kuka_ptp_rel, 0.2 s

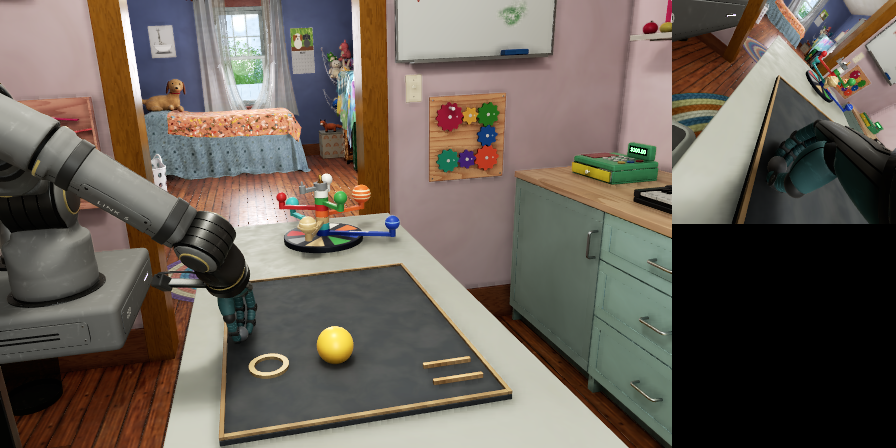R joints 92 50 60 118 -10 46 -100, 358 -120 25, 0 0 -100, 34 94 0, 17, tips 13 25 104, 18 55 105, 4 54 105. Torso joints 558. Base. Camera 406 -877 421, 14 95 -29, 99 -16 -5

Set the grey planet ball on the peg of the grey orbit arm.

PTP_REL {A1 -0.03, A2 -2.99, A3 3.52, A4 2.01, A5 2.28, A6 -0.41, A7 2.57}
GRIP(1.8)
SET_index({index_x -0.5, index_y -1.7, index_z -0.3})
